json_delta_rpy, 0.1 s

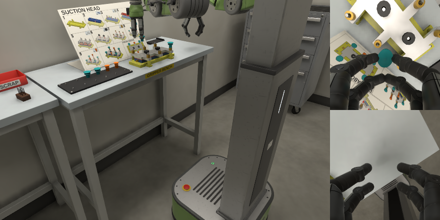R 450 -278 956, 0 0 -100, -59 -81 0, 40, tips 19 -28 147, 18 28 147, -18 28 146, -18 -28 147. L 564 33 982, -1 1 -100, -70 71 1, 19, tips 18 17 146, 18 -17 146, -18 -6 142, -18 6 142. Base. Camera -385 821 1258, 60 -62 -51, -72 -69 -2

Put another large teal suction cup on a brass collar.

{"left": {"position": {"x": 1.5, "y": -25.0, "z": -1.5}, "grip": 0.03}}
